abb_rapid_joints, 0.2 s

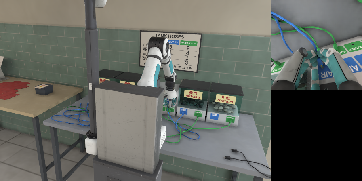R joints 2 30 103 1 35 -21, 650 -19 102, 22 0 -98, 93 31 21, 11, tips 0 -11 145, 12 -2 145, 12 10 146, -13 7 145, -5 -2 141. Torso joints 619. Base. Camera -824 -307 751, 88 34 -34, 37 -93 2
MoveAbsJ [2.2,29.9,102.6,1.3,34.9,-21.2], vmax, fine, tool0;
g_MoveTo 11.5;
Set_thumb [0.0,-11.0,144.6];
Set_index [12.4,-2.5,144.7];
Set_middle [12.0,10.1,145.8];
Set_ring [-12.7,7.0,144.6];
Set_little [-5.4,-2.2,141.1];
Set_torso [619.4];
Set_base [0.0,0.0,0.0];

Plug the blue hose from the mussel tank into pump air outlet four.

MoveAbsJ [2.1,31.0,101.1,1.2,35.5,-20.9], vmax, fine, tool0;
g_MoveTo 0.0;
Set_thumb [0.0,0.5,136.6];
Set_index [-6.5,2.4,132.5];
Set_middle [-3.9,-5.8,132.2];
Set_ring [3.6,-4.9,131.8];
Set_little [5.1,2.2,134.0];
Set_base [0.2,0.0,0.0];
